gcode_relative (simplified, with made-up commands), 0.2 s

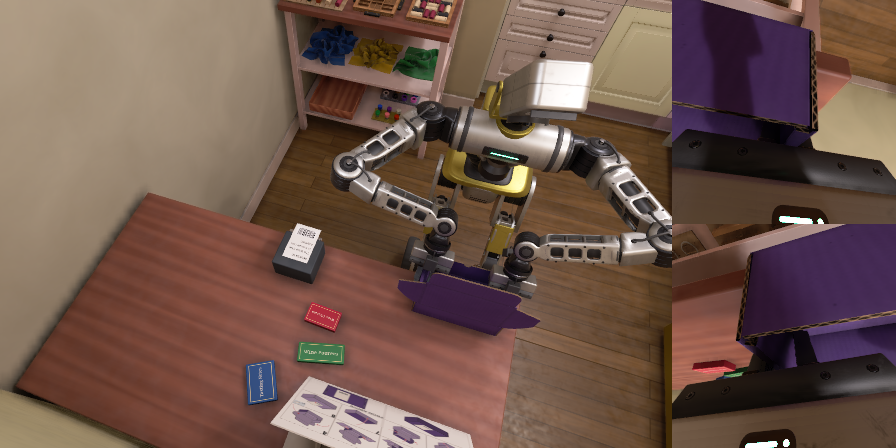R 446 -119 894, 50 -7 -86, 2 100 -6, 22. L 446 103 884, 50 0 -87, 0 100 0, 9. Base. Camera 985 -155 2059, -48 -19 -86, -33 94 -3

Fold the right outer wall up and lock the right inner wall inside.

T1 G91 G1 X-0.2 Y-5.1 Z-0.4 A-0.2 B-0.1 C0.0 S14.7
T2 G91 G1 X0.0 Y0.0 Z0.0 A0.0 B0.0 C0.0 S0.0
